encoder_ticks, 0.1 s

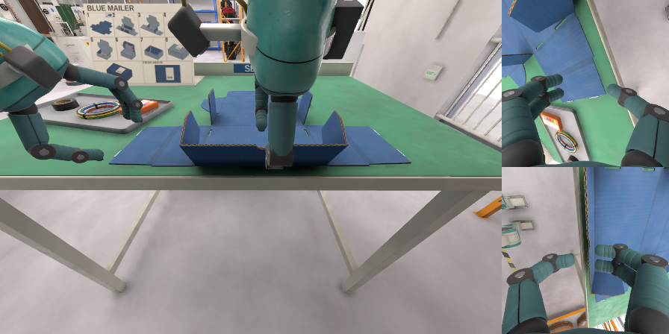R joints 85 37 -69 124 63 -99 101, 383 -25 82, 30 0 -95, 95 0 30, 26, tips 0 -23 128, 12 20 130, -12 20 130. L joints 67 83 -66 132 62 -56 43, 431 218 64, 38 -23 -89, -77 46 -45, 62, tips 0 40 138, 12 -39 140, -12 -39 140. Torso joints 460. Base. Head 0 40. Camera 192 0 196, 77 0 -64, 0 -100 0
3017,2467,1266,3463,2759,919,3198,26,0,-23,128,12,20,130,-12,20,130,2816,2995,1300,3554,2756,1406,2536,62,0,40,138,12,-39,140,-12,-39,140,460,0,0,2048,2049,2502

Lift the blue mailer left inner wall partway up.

2998,2466,1249,3437,2729,943,3176,19,0,-20,129,12,17,130,-12,17,130,2793,2976,1292,3546,2716,1410,2555,63,0,40,139,12,-39,140,-12,-39,139,460,0,0,2048,2051,2502
